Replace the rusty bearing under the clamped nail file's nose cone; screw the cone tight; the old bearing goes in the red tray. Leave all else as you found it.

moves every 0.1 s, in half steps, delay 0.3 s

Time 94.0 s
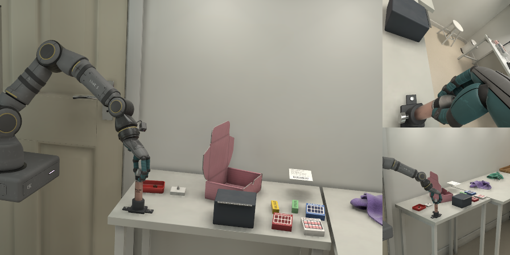C514 R470639659500600501543501410016t512524604i518552605m503553604e395564720

R498502498500624502500
R498502500500592502500
R498502500
hold
R498500500500504500500
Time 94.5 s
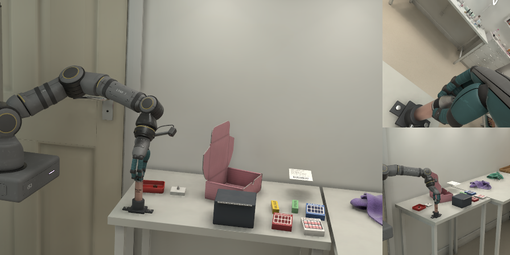C514 R470639658500600500458500409016t511524604i518552605m503554605e410584720

hold
R500502500
Rt502508498i500494498m500497499
R498502502500498500500t500501500i500499500m500499500
R497500503500494500500t500499500i500501500m500501500
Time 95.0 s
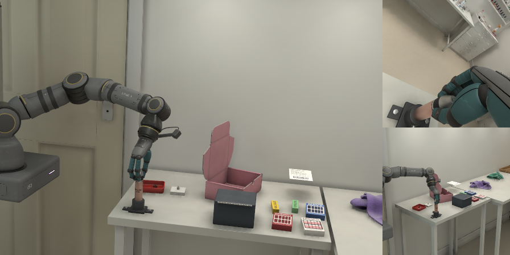C514 R470639658500600500451500413016t512524604i518552605m503554605e411585718

R498500502500488500500t500498500i500501500m500502500
R500500502500476500500t500498500i500502500m500502500
R500500500500458500500t500497500i499502500m500503500
R500500500500432500500t500497500i499506499m500504500
R498498500500400500500i499506499
R498498500500376500500i500504500
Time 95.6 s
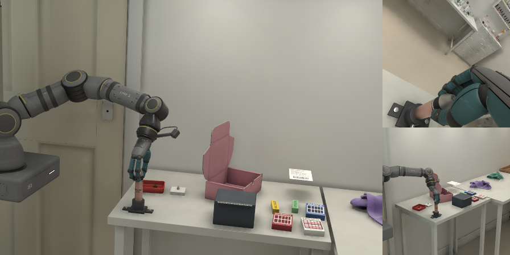C514 R470639659500600500462500408022t512521604i518556606m503557605e409583721

R496500499500362500500i500501500
R498502500500362500500t501499500
R498502500500370500500
R500500500500380498500
R500496498500392498500
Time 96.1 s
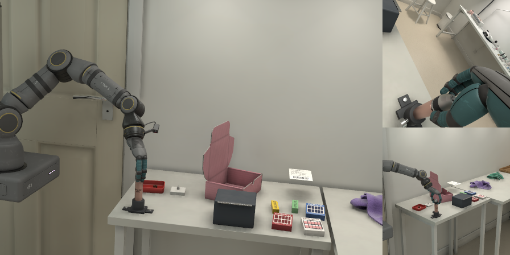C514 R470639659500600501544501410028t512519604i518561605m503560605e394564720

R501492496498400498500e454472379
R501490496498406498500
R500494498500400498500
R503494497502386498500
R503496497502370498500
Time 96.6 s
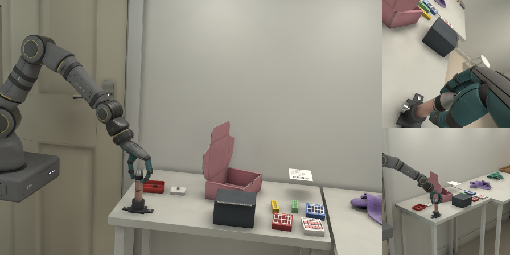C514 R469640659499600499595501469029t513519604i518560605m503560605e383553694

R505496497504360499500
R503498497504358499500
R501498496504358499500
R499500494504358501500
R499500496502358500500
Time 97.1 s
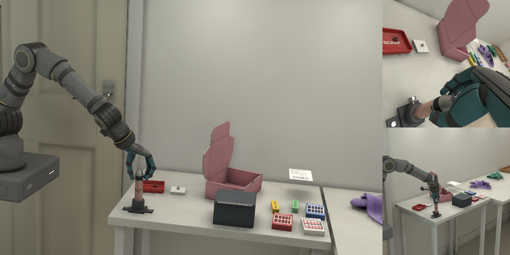C514 R470639659500600498583501556029t513519604i518560605m503560605e387560676

R499502496502386502500
R497502497502432500500
hold
R498498500500494500500
hold
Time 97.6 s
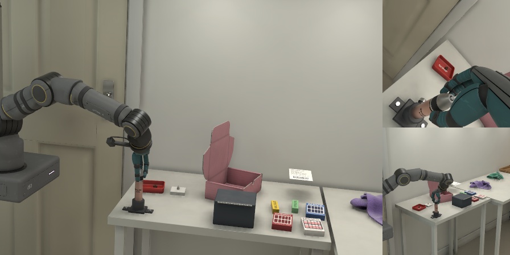C514 R470639658500600500507500600029t513519604i518560605m503560605e402581666

hold
R500498500500502500500t500503500i500498500m500497500
R500498500500504500500t500504500i500496500m500495500
R500498500500506500500t500504500
R500500500500508500500t500504500i500496500m500495500
R500500500500510500500t500503500i500496500m500496500
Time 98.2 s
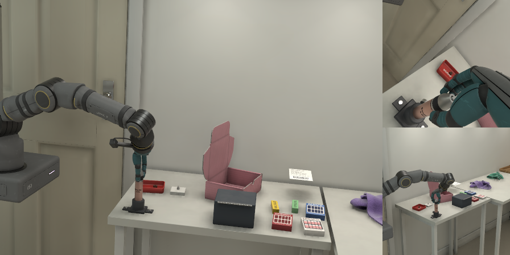C514 R470639658500600500505500600026t513520604i517559605m503558605e402582666

R500500500500516500500t500501500i500496500
R500500500500534500500t500504499i500498499m500499499
R500498500500556500500t501511497i500495498m500498498
R500498500500588500500t502516495i500492497m500496498
R500498502500614500500
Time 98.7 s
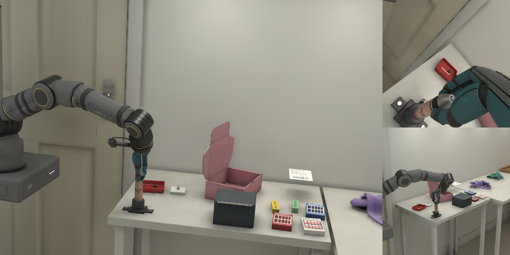C514 R470638659500600500513500599019t513523604i518555605m503553605e400578666

R500498502500634500500i499491498m500496499
R500500502500640500500
R500500502500642500500
R500500502500640500500t503515495
R500500502498628500500
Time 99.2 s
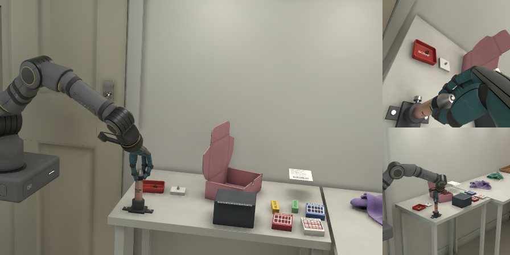C514 R470639658500600500575500566016t512524604i518554605m503552604e387561674

R502500502498612498500
R502500502498600498500
R503500503500596498500
R503500503500594500500e542520622
R504500501498598500500
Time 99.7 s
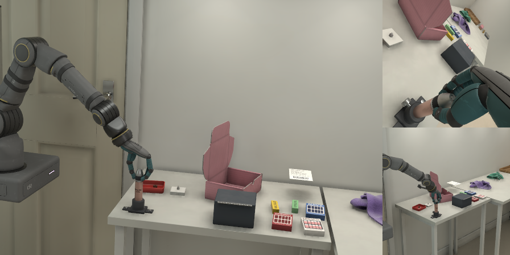C514 R469639658499600500598501478016t512526603i518555605m503552605e382553692

R504498501496610501500
R504498499496626501500i499489497m501496499
R506496499496636501500t504513496
R506496499496642501500
R504498501496642501500
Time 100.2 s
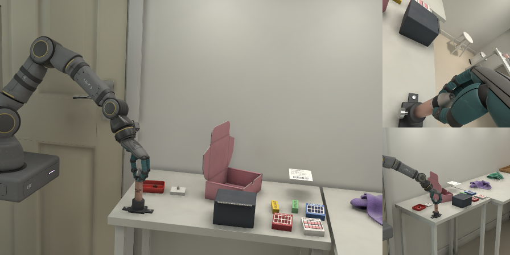C514 R469639659500600502558502419015t512526603i518555605m503552604e393561717

R504500501498636502500t504516496i500492497
R502500500498596502500
R502500500500552502500
hold
hold
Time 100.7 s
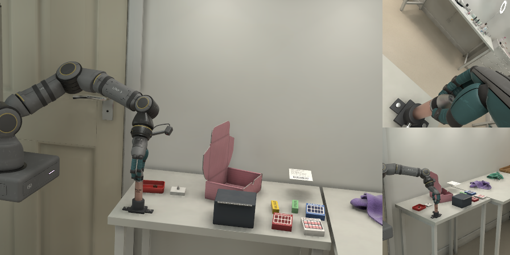C514 R470639658501600500463501407016t512524604i517554605m503552605e409583720

hold
R502500500500496502500t503511497i500493498m500497499
R502500498500494502500t501504499i500498499m500499499
R502500498500490502500t500499500i500501500m500501500
R502500498500482502500t500499500i500501500m500502500
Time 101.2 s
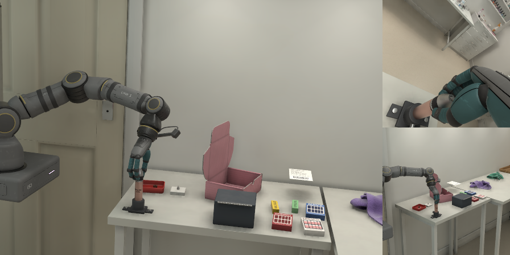C514 R470639659501600500450500413016t512525604i518554605m503552605e411584718

R502500500500464502500t501499500i500502500m500502500
R502500502500442500500t501498500i500503500m500503500
R500500502500412500500t501496500i500505500m500506500
R500500500500384500500i500503500
R498500500500366500500
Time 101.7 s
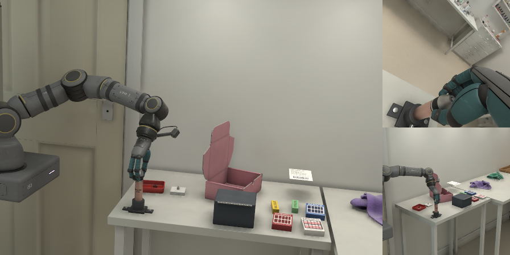C514 R470639658500600500462500407021t512522605i518556605m503555605e408581721

R498500500500360500500
R498502502500366500500
R498502500500376500500
R500498500498386498500e441442372
R501494496498396498500
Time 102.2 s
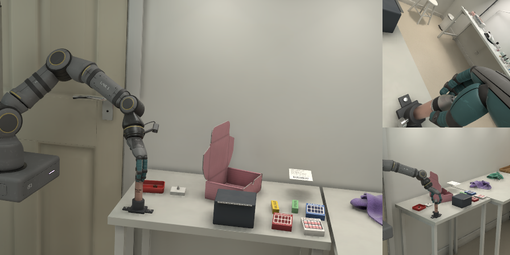C514 R470639659499600501546501411029t512519605i518560605m503560605e392561716

R501492496498404498500
R501494496500400500500e477498401
R501494496502388498500
R503496497504374499500
R505496497505364497500
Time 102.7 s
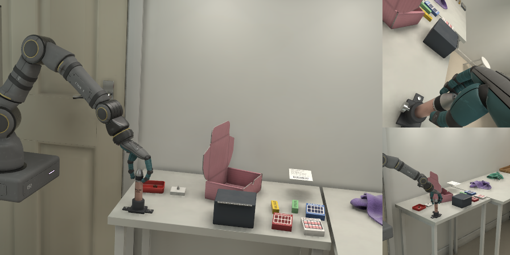C514 R469639659499600499595501470029t512518605i518560605m503560605e383553692

R503498497504358499500
R501500496504356499500
R499502496504356501500
R499502496502356500500
R499502496502376502500
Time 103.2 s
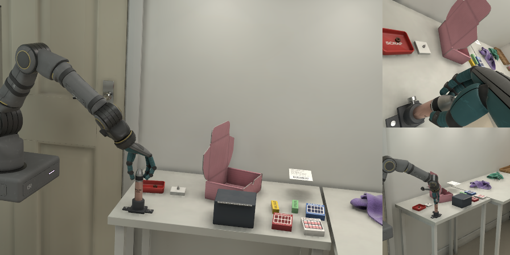C514 R470638659500600498581501559029t512518605i518560605m503560605e389562675

R498502498502418502500
hold
R498498500
hold
hold
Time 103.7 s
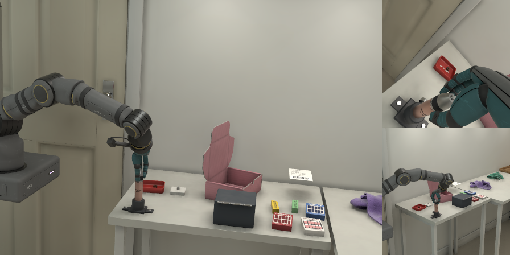C514 R470639658500600500507500600029t512518605i518560605m503560605e402582667

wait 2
R500498500500502498500t500505500i500497500m500496500
R500498500500504498500t500506500i500496500m500495500
hold
R500500502500506500500t500505500i500496500m500495500
R500500500500510500500t500499500i500496500
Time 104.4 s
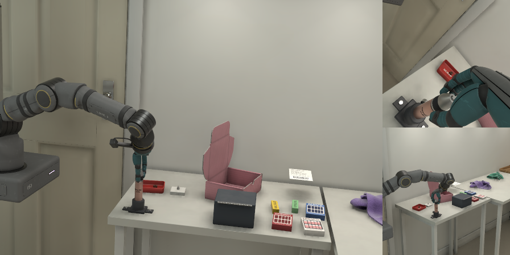C514 R470639658500600500505500600025t512520605i518558605m503559605e402581667

R500500500500518500500t500504499i500499500m501500500
R500500500500534500500t501509497i500497499m501500499
R500500500500556500500t501512496i499495498m500499498
R500498502500588500500i499494498m500497499
R500498502500616500500t502511497i499493498m500496499e434406545
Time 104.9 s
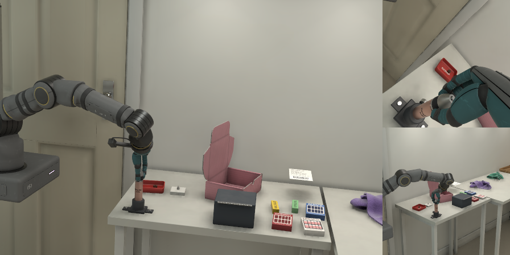C514 R470639658500600500513500599019t512524605i518555605m503554605e400578667

R500498502500632500500t502511497
R500498502500640498500t502514496i500493498
R500500500500642498500t502516496i500492498
R500500500500640500500t503516495m500497499
R500500500500628500500
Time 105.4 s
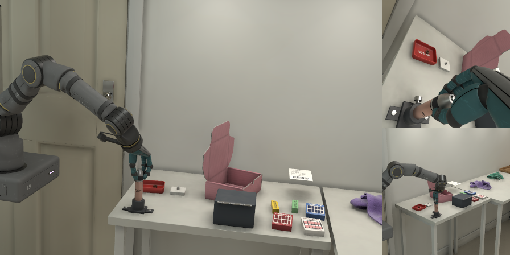C514 R470639659500600500575500566017t512524604i518554605m504553604e388561676

R502500500500612500500i499491497
R504500501498600498500
R504502501498594500500
R504500501498594500500
R504500499498596500500e552542633
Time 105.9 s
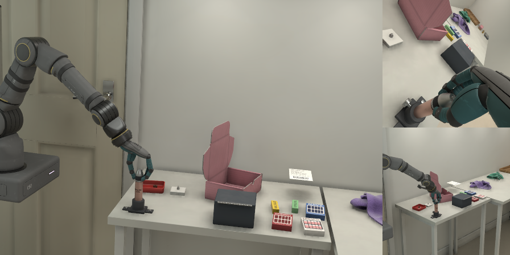C514 R469639659499600501598501478016t512526604i519555605m503554605e382553693

R504498499498610500500
R504496499498626502500
R504496499496638501500
R504498499496642501500
R502498498496642501500
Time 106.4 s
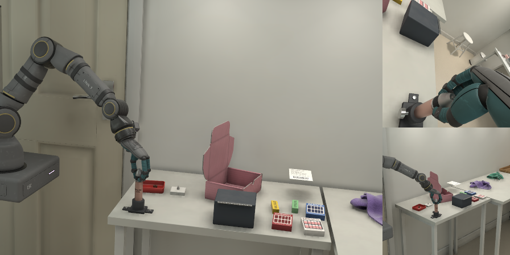C514 R469639659500600502559501419016t513526604i518555605m503554605e393562718

R502500498498634502500
R500500498500596502500
R500500498500552502500
hold
Rt505514496
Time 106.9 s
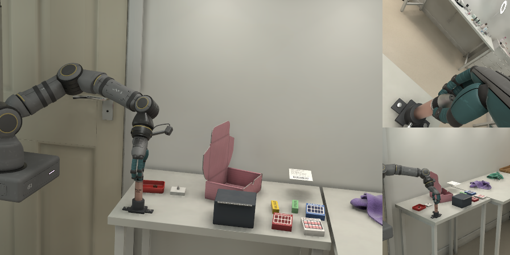C514 R470639659501600500463500407016t511526604i518554605m503554605e410584721

hold
hold
Rt502508498i499496499m500498499
R500500498502494502500t499500500i500499500m500501500
R500500498502490502500t500499500i500501500
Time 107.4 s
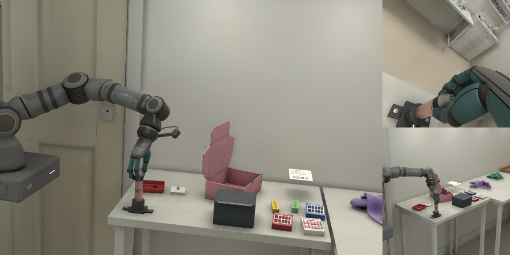C514 R470639659501600500450500413016t512526604i518554605m503554605e411586720

R500500500500482502500t500499500i500502500m500502500
R500500500500466502500t500499500i500503500m500502500
R500500500500444502500t500498500i500503500m500503500
R498498500500412502500t500497499m500503500
R498500500500384500500i501500500
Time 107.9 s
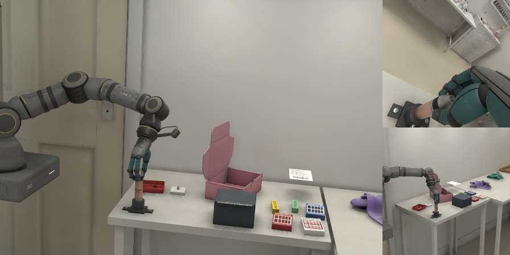C514 R470639658501600500456500410020t511523604i518556605m503556605e410584721

R498500502500366500500t501498500i500501500m500502500
R498502500500360500500
R498502500500366500500t501498501
R498502500500374500500i499501500
R500498500498386498500t501499500
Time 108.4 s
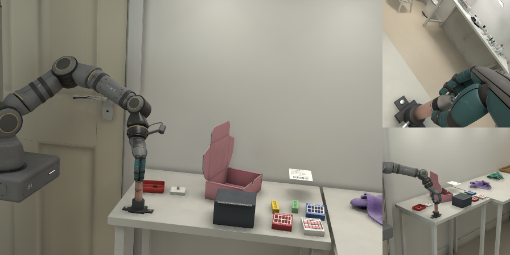C514 R470639659500600501526501403026t511520604i518558605m503559605e396566722

R500494498498396498500
R501490496498404498500e461480384
R501492494500400498500e476498398
R501494496502388498500
R503496497502374498500
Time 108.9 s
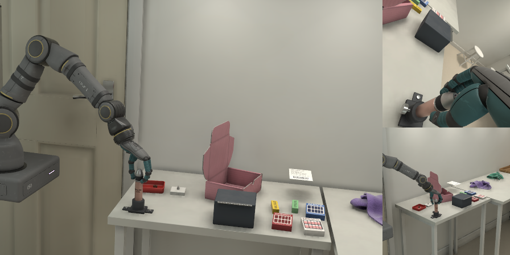C514 R469640659499600500591501458029t513518604i517560605m503560605e383553696

R503496497502362498500
R503498497504358499500
R501500496504356499500
R501500496504356501500
R499500496502358500500
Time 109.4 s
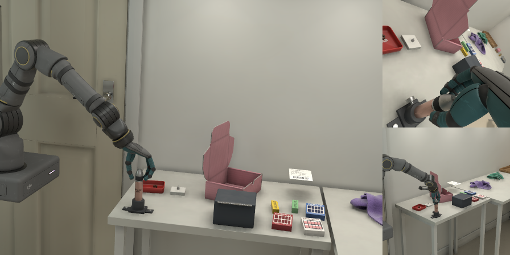C514 R469639659500600498591501541029t513518604i517560605m503560605e386559678

R499502496502376502500
R497502495502418502500
hold
hold
hold
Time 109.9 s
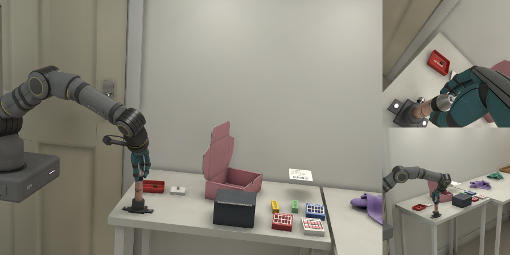C514 R470639658501600500514500599029t513518604i517560605m503560605e401580667

hold
R502498500500504500500t500504500i500497500m500496500
R502498502
R500498502500506500500t500504500i500496500m500496500
R500500502500506500500t500504500i500497500m500496500
R500500500500510500500i500496500m500496500
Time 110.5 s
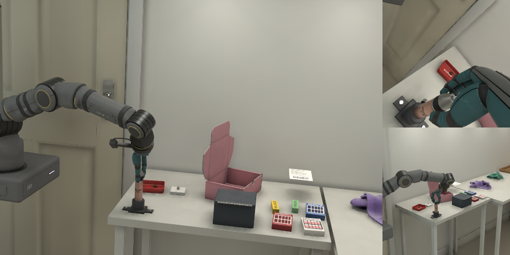C514 R470639658500600500505500600025t513520604i517558605m503558605e402581667

R500500500500518500500t500499500i500501500m500499500
R500500500500534498500t501505499i500498500
R500498500500556498500t501511497i500494498m501498499
R500498500500588498500t502516495i500490497m501496498
R500498500500616500500t501510497i500495498m500498499
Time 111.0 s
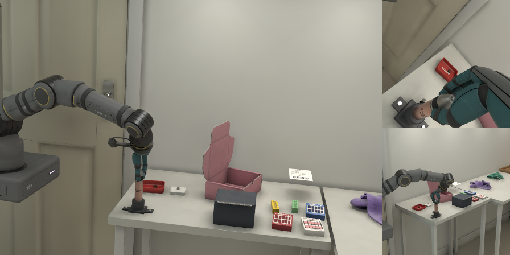C514 R470639659500600500513500599020t513522604i517556605m503554605e400578667

R500498502500634500500t502510497i500494498m500497499
R500498502500640500500t503512497i499493498
R500498502500642500500t503514496i499492498m500497499
R500500502500640498500t504516496i499491498m500497499
R500500502500626498500
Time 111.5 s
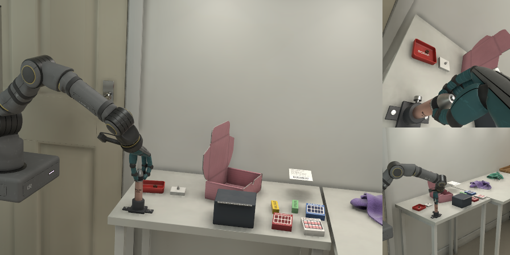C514 R470639658500600500575500566017t511524604i518554604m504553604e387560675

R500500502500610498500t504514496m500496499
R502500502500596498500i500489497
R503502503500592500500
R503502503500592500500e542522622
R504500501498596502500
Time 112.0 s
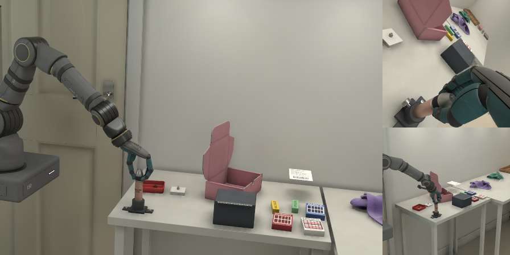C514 R469639658500600500598500479016t512526604i518555605m503553605e382553692

R504498501498610502500
R506496501496624501500
R506496501496636501500
R506496501496640501500
R506498501496642501500
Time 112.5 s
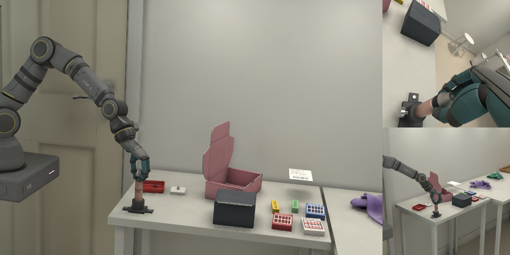C514 R469639658500600502560502420015t512525604i519555605m503552605e393562718

R504498501498638502500
R504500501498602502500
R502500500t506515496
hold
R502500500500504502500
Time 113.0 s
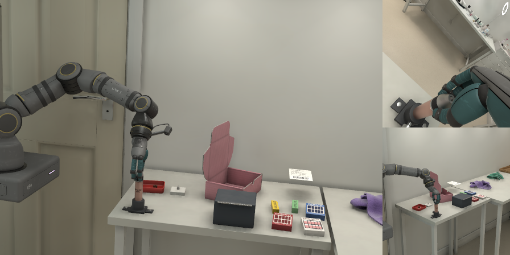C514 R470639659501600501464501407016t511525604i519554605m503552605e409584721

hold
hold
hold
R502500500500496502500t503508498i499495498m500498499
R502500500500494502500t500501500i500499500m500499500
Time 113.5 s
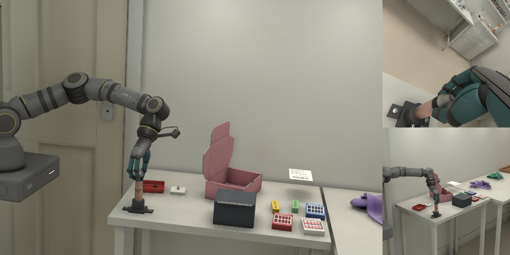C514 R470639659501600500450500414016t512525604i519554605m503552605e411586719

R502500500500490502500t500499500i500501500m500501500
R502500500500482500500t500499500i500502500m500502500
R502500500500466500500t500498500i500502500m500503500
R500500500500444500500t500498500i500502500m500503500
R500500500500412502500t501495500i500504500m500506500
R498500500500384502500t501496500m501505500
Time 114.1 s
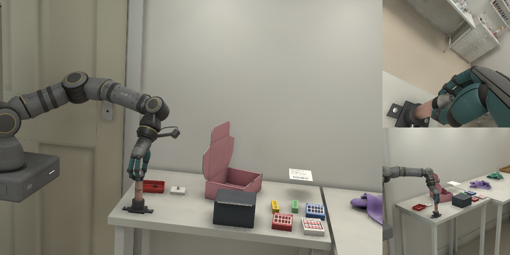C514 R470639659501600500456500410020t512523605i519556605m503554605e410584721

R498500500500366500500i499502500m501503500
R496500499500360500500
R498502500500366500500
R498502500498374500500
R500498500498384498500e440438365
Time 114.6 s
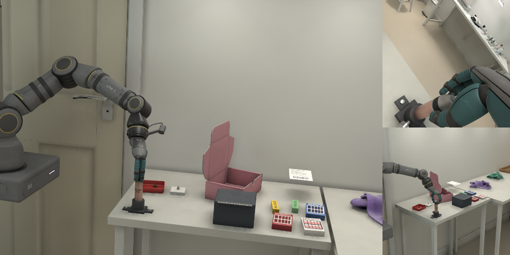C514 R470639659500600501526501403029t513518605i518560605m503560605e396566722

R500494498498392498500
R501492496498398498500e464482387
R501492494500394498500
R503494497502382498500
R505494497502370498500
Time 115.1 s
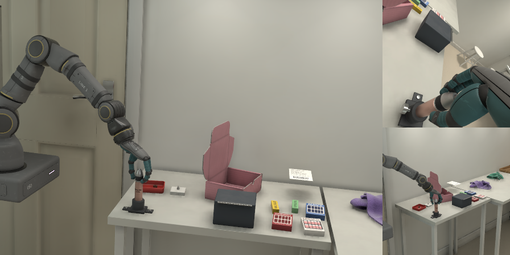C514 R469640659499600500591501459029t513518605i518560605m504560605e384553696

R505496497502362498500
R503498497504358499500
R501500496504356501500
R499502496504356501500
R499502496502358500500
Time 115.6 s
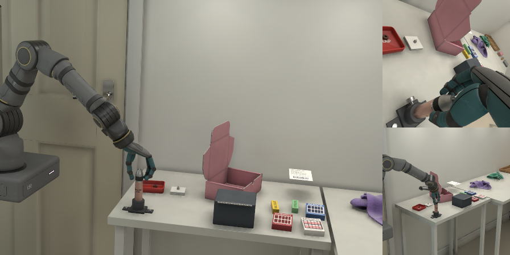C514 R470639659500600498589501545029t513518605i518560605m504560605e388559678

R497502495502384500500
R497502497502428502500
hold
hold
hold
